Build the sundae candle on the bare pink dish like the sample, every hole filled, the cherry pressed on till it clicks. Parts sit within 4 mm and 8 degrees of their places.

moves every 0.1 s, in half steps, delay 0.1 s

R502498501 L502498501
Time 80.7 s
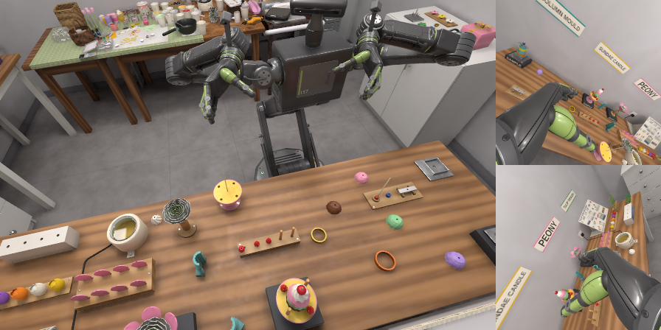C552 R484591373543522412410519460096t515488623i521606624m504606625r487607622l472604602e430616456 L571605410423532446439486578096t515512623i521394624m504394625r487393622l472396602e665605449

Lm500502500
Li498500500m500519499r500511501l500502501
Li496500500m500544485r500542494l502524507
Li495500500m502555462r502564467l506554496
Lm502541456r503551448l507561468
Li498500500m502518469l505539455
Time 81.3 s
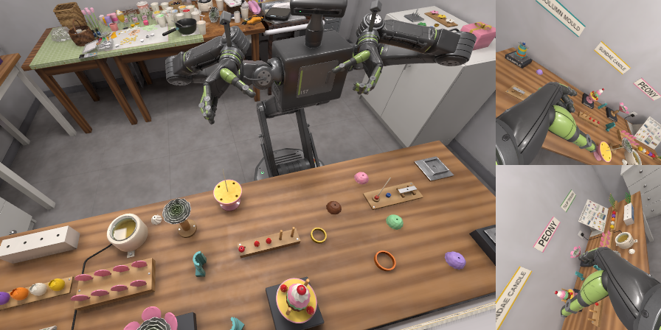C552 R484591373543522413410519460096t515488623i521606624m504606625r487607622l472604602e430616456 L571605410423532446439486578076t515512623i517395624m505447600r488450603l476437606e664605449

Lr501504479l501511465
Lm500501493l500499483
Lr500500495
Rm500498500 Ll501500497
Ri498500500m500481499r500489501l500498501
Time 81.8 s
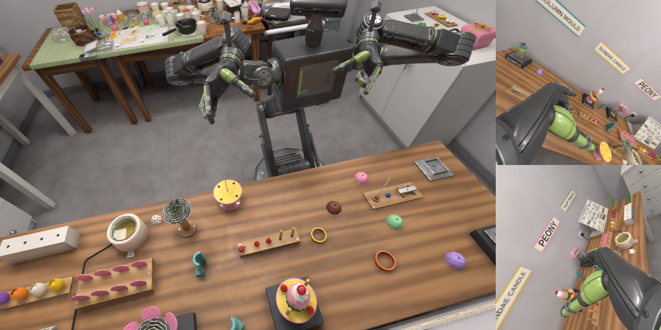C552 R484591373543522413410519460096t515488623i521606624m504606625r487607622l472604602e430616456 L571604410423532446439486578072t515512623i516395624m506456576r490461569l478461561e664605449

Ri496500500m500456485r500458494l502476507
Ri495500500m502445462r502437467l506446496
Rm502458456r503449447l507439468
Ri498500500m502482469r502476456l505461455
Rr501496479l501489465
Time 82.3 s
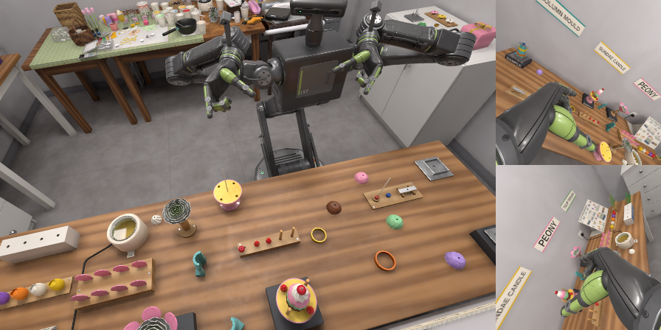C552 R484591373543522413410519460072t515488623i516604624m506545585r490540581l478542587e430616456 L571605410423532446439486578072t515512623i516395624m506457575r490460567l479461560e664605449

Rm500499494l500501483
Rm500500495r500500498
R504494502r500501496l501500497 L504496502
R504484502e500486500 L504484502e500486500
R502468501r500500498e498472499 L502470501e500470500
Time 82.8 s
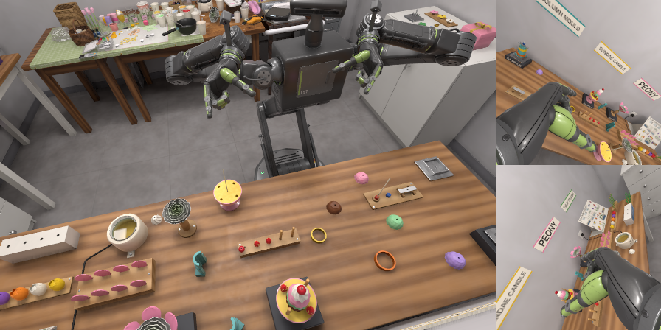C552 R484591373543522413410519460072t515488623i516605624m506544575r490540568l479539560e430615456 L571604410423532446439486578072t515512623i516395624m506457575r490460567l479461560e665605449

R502456501r500500499e500460500 L502458501e498458499
R502448501e501450503 L502448501e498454499
R504444502e501448503 L502446501e497452501
R504450502e502454501 L501452503e499454502
R502460501e500464500 L501460503e500460500
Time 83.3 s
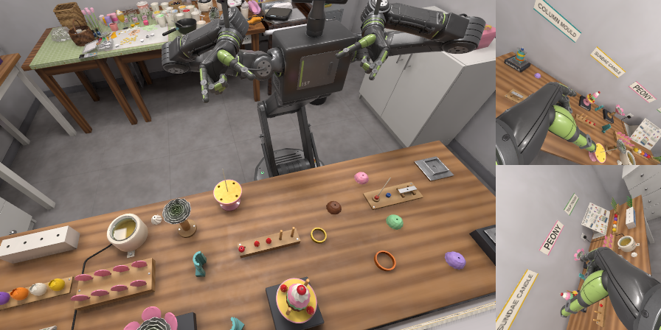C552 R484578373543522412410519460072t515488623i516605624m506544574r490540566l479539560e431604456 L571591410423532446439486578072t515512623i516395624m506457575r490460567l479461560e664594449

R501464503e498468499 L502466501e501466498
R501462503e498466499 L502464501e501464498
R504458502e500460500 L504460502e500462500
R504458502e500460500 L504458502e500460500
R504462502e499464497 L504460502e500462500
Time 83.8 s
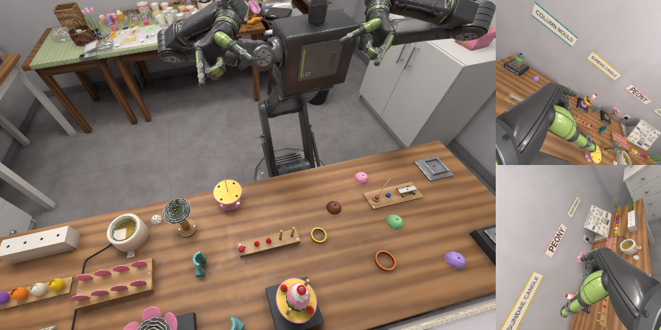C552 R484569373543522413410519460072t515488623i516605624m506544574r490540566l479539560e431593456 L571582410423532446439486578072t515512623i516395624m506457575r490460567l479461560e664584449

R501460503e498464499 L501460503e498460499
R501462503e498464499 L501462503e499462497
R501468503e498472495 L501470503e502464496
R504484502e498486495 L503484503
R504494502
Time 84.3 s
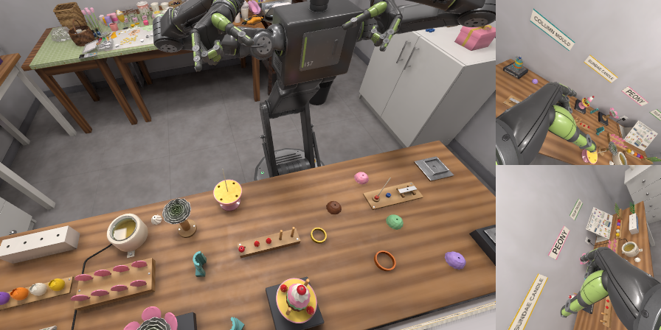C552 R484559373543522413410519460072t515488623i516605624m506544574r490540566l479539560e430584456 L571573410423532446439486578072t515512623i516395624m506457575r490460567l479461560e664574449

hold
hold
hold
L501498503
B499496500
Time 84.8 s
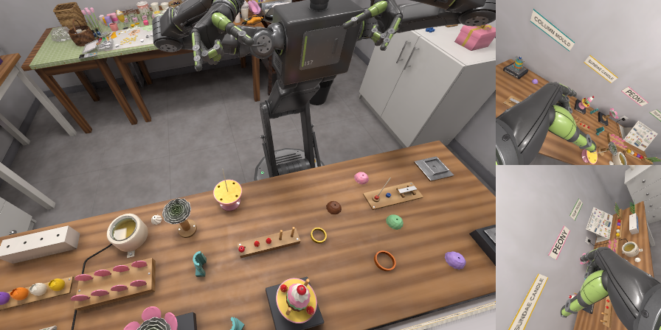C552 R484559373543522413410519460072t515488623i516605624m506544574r490540566l479539560e430583456 L571572410423532446439486578072t515512623i516395624m506457575r490460567l479461560e665573449

B496488500
B493477500
B490466500
B488457499
B486451499
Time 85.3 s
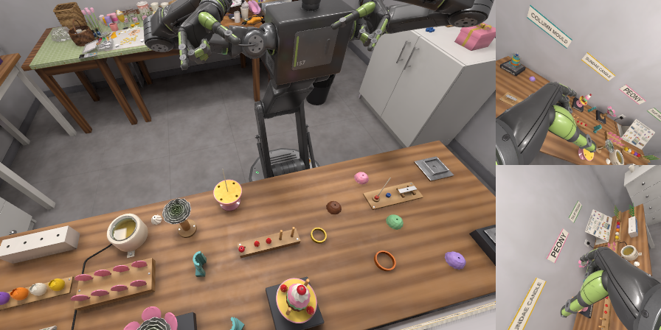C552 R477558373543522412410519461072t515488623i516605624m506544574r490540566l479539560e421584456 L564572411422532446439486578072t515512623i516395624m506457575r490460567l479461560e655572449

B484448500
B484447500
B485447500
B486451499
B487457500
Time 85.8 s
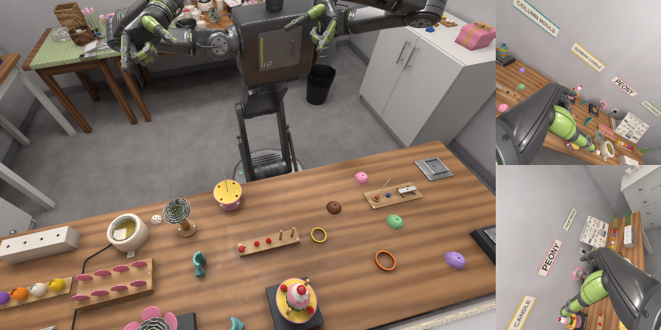C552 R443559374543522412410519461072t515488623i516605624m506544574r490540566l479539560e392583457 L529572412423532446439486578072t515512623i516395624m506457575r490460567l479461560e626573450

B490465500
B493475500
B496485499
hold
hold
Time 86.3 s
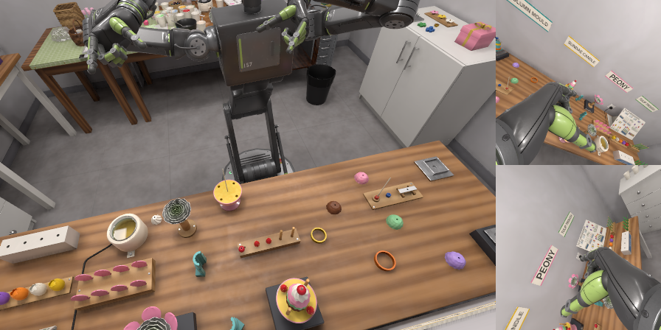C552 R427559375543522412410519461072t515488623i516605624m506544574r490540566l479539560e375582458 L514572412422532446439486578072t515512623i516395624m506457575r490460567l479461560e609573451

hold
hold
hold
hold
hold
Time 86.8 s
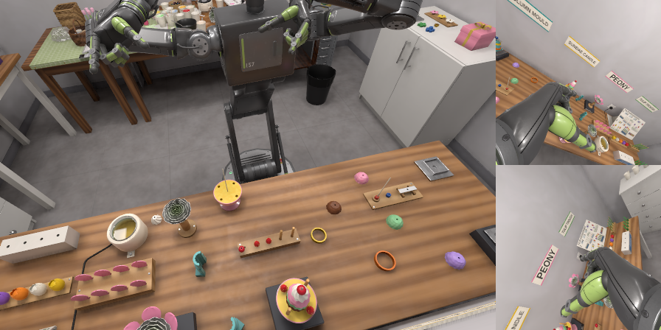C552 R428559375543522412410519461072t515488623i516605624m506544574r490540566l479539560e374583458 L515572412422532446440486578072t515512623i516395624m506457575r490460567l479461560e608573450

hold
hold
L505498502
R503504499501498494500t500509501i500491501 L505502498503500503500t500491502i500509502
R507518490504494482500t500512501i500489501 L515514487514500513500t500488501i500511501
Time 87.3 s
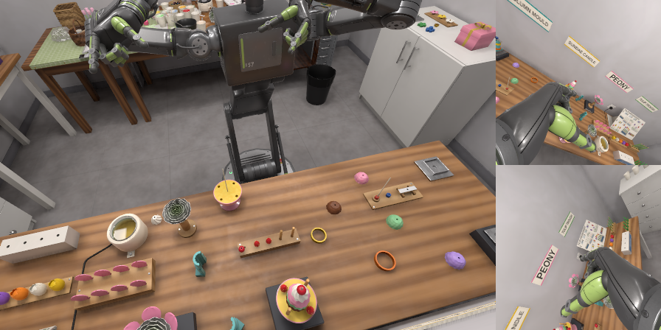C552 R428559375543522412410520461071t515488623i516605624m506544574r490540566l479539560e374583458 L515572412422532446440486578071t515512623i516395624m506457575r490460567l479461560e608573450

R514536480509490467500t500508501 L531530475526498525500t500493501i500507501
R525554470514486449500t500505500i500496500 L551546464536496536500t500496500i500504500
R535564466517482438500 L566558457545496547500i500503500
R539566467520482432500 L571562455546492554500t500491501i500511501m500500498r500499498l500500498
R539562472523484429500 L572564458545490556500t500498500i500502500m500500499r500499499l500500499
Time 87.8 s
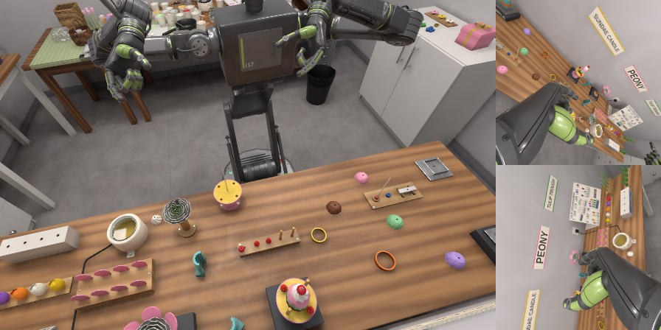C552 R434572368560509421432559455054t515500624i516594625m506544574r490540566l479539560e373594454 L526584403415523452448445566054t515501625i516407626m506457575r490460566l479461560e618589455

R541560477526486428500 L571562464544488557500i500498500
R543554482525486430500 L572558467542484558500m500500501r500500501l500500501
R544552485525486430500 L573554469538482561500
R546548486527488431500e510556492 L573548469535480562500
R547542488530488430500 L574540468534478561500
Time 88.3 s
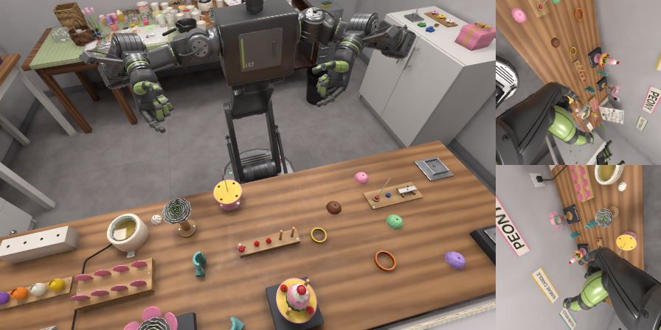C552 R446586361567482428491594468053t515500624i516593625m506544574r490540566l479539560e375612449 L545599392417495444485406531052t515499625i516407626m506457574r490460566l479461560e629609471

R545536492531488433500 L574532468529476562500
R545532492532488433500 L572524467527474563500
R545526494532488433500 L571518464524472564500e507516538
R542522495532488433500 L571512464521472565500
R540520494532490433500 L574508463521474565500
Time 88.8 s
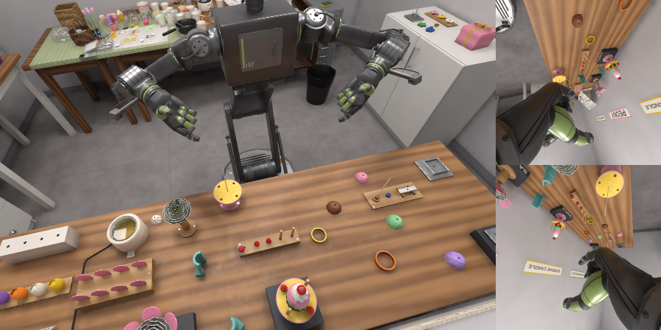C552 R457595358557463427554584499053t515500624i516593625m506544574r490540566l479539560e380628446 L566606381444471422538408507053t515499625i516407626m506456574r490460566l479461560e632617485

R540516494534490434500 L574504463519474566500
R540514494536488435500 L574502463517472565500
R537512491537488433500 L576504464514472566500
R534508489536490435500 L575502466514474566500
R532508488537490438500 L576506468513474568500
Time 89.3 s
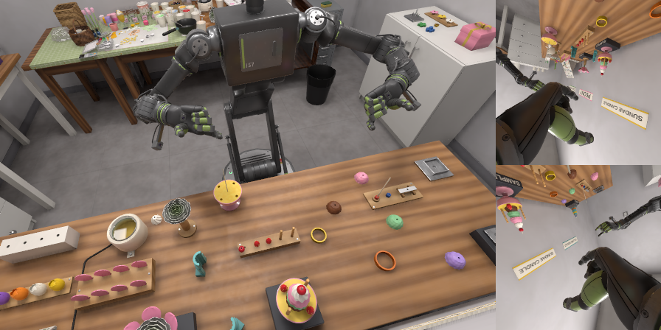C552 R467599355539458418591532527053t515500624i516593625m506544574r490540566l479539560e392647442 L588608369488465407583445510053t515499625i516407626m506456574r490460566l479461560e631624488

R531510485540488437500 L575508470513474568500
R532512484541488438500 L574512472512476569500
R532514482541490438500 L573514474511476569500
R531516479543492438500 L570520477511476569500
R532520477546490442500 L566524480511478569500
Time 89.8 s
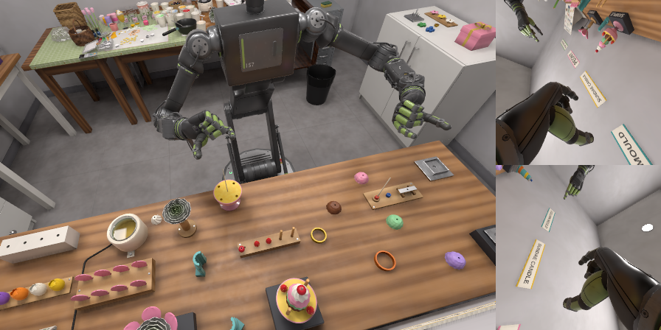C552 R475603349527473407587464535053t515500624i516593625m506544574r490540566l479539560e408661441 L611613361528482406596502528053t515499625i516407626m506456574r490460566l479461560e628631487

R536526474548490443500 L563530482512478569500
R540532474551490446500 L559534485511478569500
R548538476553490447500 L554538487511480569500
R552544477554490448500 L548544491510480570500
R557552480557488451500 L541546492511480569500
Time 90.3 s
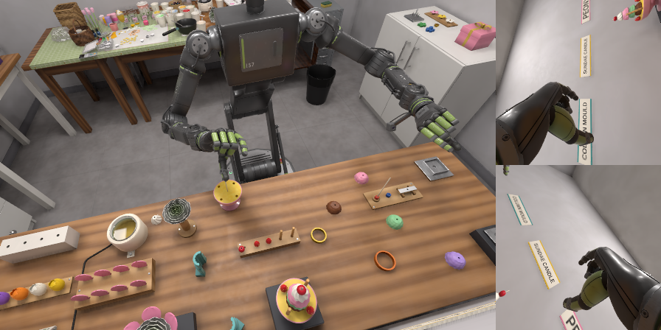C552 R487613341529504405551415512053t515500624i516593625m506544574r490540566l479539560e415663437 L628624356546519413569554548053t515499625i516407626m506456574r490460566l479461560e626636485

R565558483559488457500e514482465 L537550495512480569500
R571562488560490459500 L530550496512482571500
R573566494561490462500 L523556497512482571500
R576568502561490466500 L516558498512482569500
R576568506557492471500 L511558500512480569500
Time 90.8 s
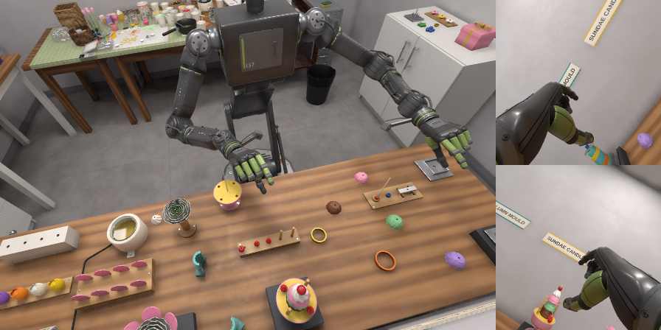C552 R507632337548539421514408464053t515500624i516593625m506544574r490540566l479539560e422661429 L637641355536557426513576564053t515499625i516407626m506456574r490460566l479461560e624637483

R576570512555494475500 L502558501512480569500
R574572516554494478500e550504487 L496560500513482568500e494502484
R572570520551496479500e551504490 L490562498513482568500e493500481
R571574523552498482500 L485568495515480568500
R569576527550500486500 L474576488515482568500
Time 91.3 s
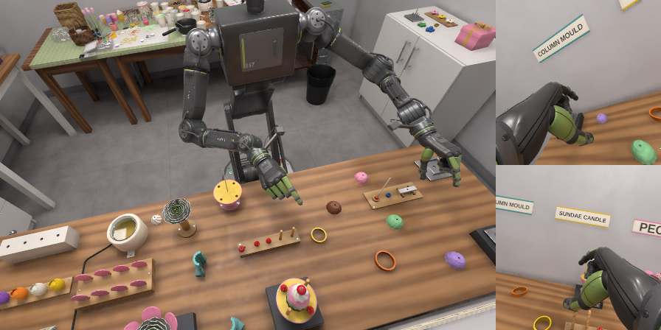C552 R529653342563559450499436423053t515500624i516593625m506544574r490540566l479539560e436663426 L635660355502579439455556570053t515499625i516407626m506456574r490460566l479461560e623638479

R566574528547502488500 L469578481514482566500
R566578530547504488500 L461586476515482564500
R565578532544506491500 L457584469512484556500
R562578533543506493500e565504512 L458574468509488544500
R558574533539506496500e560498508 L463558470508492530500
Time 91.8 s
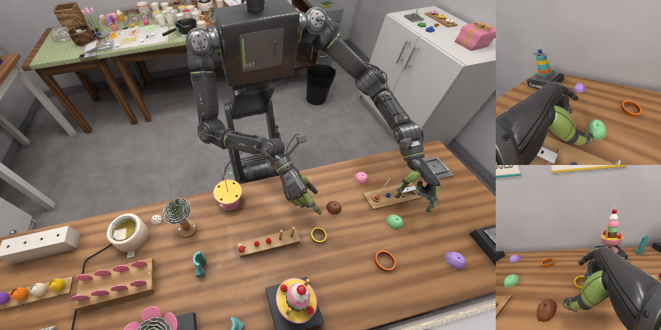C552 R546673349569568474491472405053t515500624i516593625m506544574r490540566l479539560e454667428 L626681350468578446425514565053t515499625i516407626m506456574r490460566l479461560e614644468

R552568530534508498500e558496509 L473542477504496515500
R544556524525506498500e549494507 L481526485501498507500
R531538514513504499500e531488494
R520522505506502501500e517486488 L496498500
R508510501e509490491
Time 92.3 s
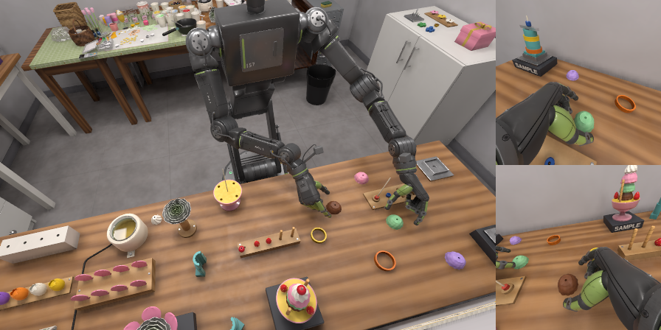C552 R560691356570571489486499401053t515500624i516593625m506544574r490540566l479539560e466666430 L619691345458574448422499562053t515499625i516407626m506456574r490460566l479461560e607646460

hold
hold
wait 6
R495496502 L495494502
R495494502 L494494504
hold
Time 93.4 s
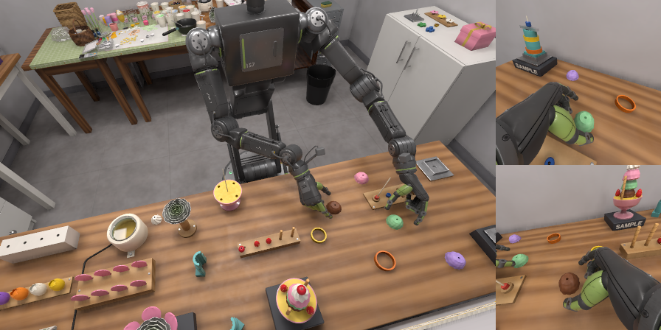C552 R561692356570571490486500401053t515500624i516593625m506544574r490540566l479539560e467665429 L619691345458574448422500562053t515499625i516407626m506456574r490460566l479461560e607646460

hold
R499500502t500502500i500497500
R511508500t500513500i500486500e509490491
R523518502e516484485
R526520501t500512500i500487500e521482488
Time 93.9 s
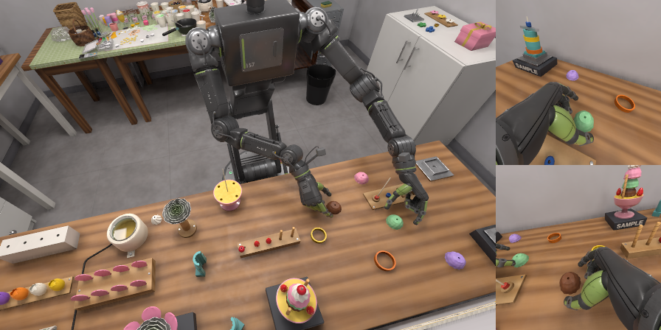C552 R563693356570571490486500401042t515507624i516585625m506544574r490540566l479539560e468664428 L619691345458574448421500562053t515499625i516407626m506456574r490460566l479461560e607647461

R519514502t500511500i500495500e519486491
R508506501i500495500e511490494
Rt500497500i499500500
Rt500501500i500494500m500500499r500500499l500500499
Rt500507499i501488499m500500497r500500497l500500497
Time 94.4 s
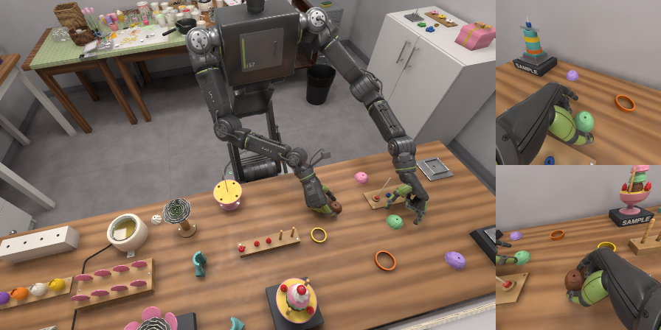C552 R566696356570571490486500401029t515516625i515578625m506544574r490540566l479539560e471661426 L619691345458574448421500562053t515499625i516407626m506456574r490460566l479461560e607647461

Rt500513498i501486498 L497496501
Rm500500497r500500497l501500497
Rt501516497i501485497m500500497r500500497l501501497
Rm500500497r500500497
Rm500500497r500500497l500500498
